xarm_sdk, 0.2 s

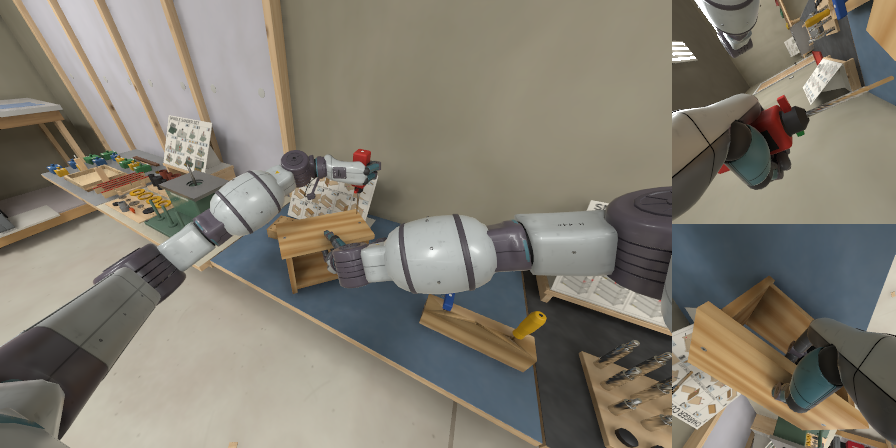R 721 227 967, 74 67 1, 2 -1 -100, 11, tips 25 41 153, 30 72 154, 7 73 154. L 891 118 1164, 86 -51 -4, 50 86 -13, 0, tips 13 -56 141, 27 -38 131, 8 -43 97. Base. Head 18 37. Camera 204 27 1448, 76 25 -60, 31 -95 0
right.set_servo_cartesian([720.7, 227.3, 967.1, -89.5, -1.0, -48.2])
right.set_gripper_position(81)
right.move_thumb(24.6, 40.6, 152.6)
right.move_index(30.2, 72.2, 154.1)
right.move_middle(6.8, 72.5, 154.3)
left.set_servo_cartesian([890.8, 118.1, 1164.0, -108.3, 82.2, -138.9])
left.set_gripper_position(0)
left.move_thumb(13.1, -55.8, 140.5)
left.move_index(27.4, -38.2, 130.9)
left.move_middle(8.1, -43.4, 97.2)
base.move(0.0, 0.0, 0.0)
head.move(18.2, 36.9)

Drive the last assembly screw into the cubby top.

right.set_servo_cartesian([719.5, 228.0, 968.2, -89.3, -0.9, -48.1])
right.set_gripper_position(0)
right.move_thumb(26.6, 50.6, 149.6)
right.move_index(30.2, 65.2, 152.1)
right.move_middle(6.9, 69.5, 153.3)
left.set_servo_cartesian([889.9, 118.2, 1164.7, -111.1, 82.1, -141.7])
left.move_thumb(17.4, -74.9, 132.8)
left.move_index(26.8, -34.6, 127.8)
left.move_middle(8.5, -38.5, 92.6)
base.move(0.1, 0.1, 0.0)
